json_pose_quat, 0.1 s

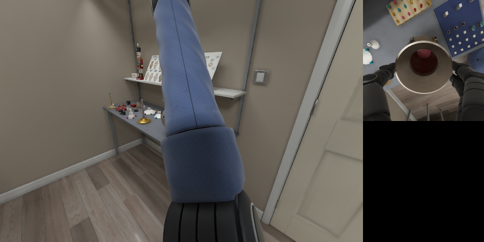R 462 -1037 1022, 1 0 -100, -54 84 -1, 121, tips 0 -74 177, 15 70 179, -15 69 179. Base. Head -72 22. Camera 82 -98 1283, 28 -88 -39, -95 -31 0
{"arm": {"position": [0.462, -1.037, 1.022], "rotation": [0.004, -0.280, 0.960, -0.003], "gripper": 0.121, "thumb": [0.000, -0.074, 0.177], "index": [0.015, 0.070, 0.179], "middle": [-0.015, 0.069, 0.179]}, "base": [0.000, 0.000, 0.000], "head": [-1.259, 0.390]}

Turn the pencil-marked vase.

{"arm": {"position": [0.463, -1.037, 1.024], "rotation": [-0.001, -0.246, 0.969, -0.007], "gripper": 0.106, "thumb": [0.000, -0.059, 0.179], "index": [0.015, 0.058, 0.180], "middle": [-0.015, 0.059, 0.180]}, "head": [-1.258, 0.390]}
